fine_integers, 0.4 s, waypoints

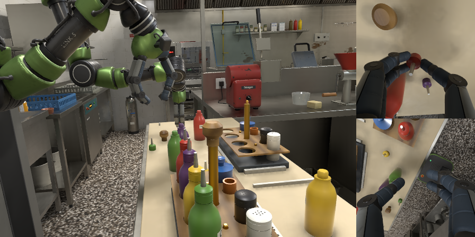R 419 -218 1156, 0 0 -100, -88 -48 0, 38, tips 0 -28 145, 12 27 147, -12 26 146. L 523 216 976, 0 0 -100, 21 98 0, 14, tips 0 15 144, 12 -17 147, -12 -16 146. Base. Camera 415 -814 1238, 9 97 -23, 99 -11 -5
41900,-21824,115610,27019,-16026,1,3762,0,-2804,14542,1152,2689,14672,-1151,2647,14642,52338,21553,97604,-3327,-31221,-48,1447,0,1505,14368,1152,-1673,14659,-1151,-1630,14623,0,0,0

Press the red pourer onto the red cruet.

41883,-21827,115613,27023,-16028,13,3759,0,-2797,14546,1151,2674,14675,-1152,2677,14721,55793,18108,107223,-5490,-30918,352,0,0,-1996,12167,1151,1630,12856,-1151,1473,12920,7,0,-1
